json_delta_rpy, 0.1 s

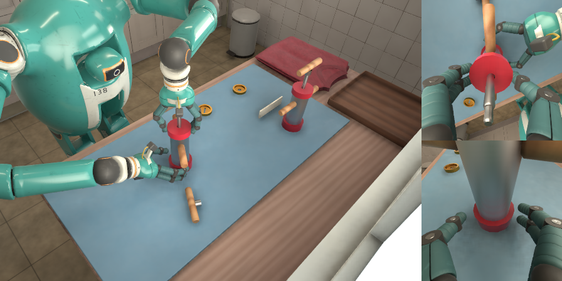R 464 -65 901, 24 84 -48, 96 -28 0, 87, tips 0 -53 146, 12 51 146, -12 51 146. L 471 -42 1037, 1 -1 -100, -76 -65 0, 59, tips 0 38 145, 12 -39 147, -12 -38 146. Base. Camera 893 -536 1683, -36 57 -73, 82 57 4

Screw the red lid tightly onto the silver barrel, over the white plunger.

{"right": {"position": {"x": 0.7, "y": 3.7, "z": -1.3}}, "left": {"grip": 0.35}}
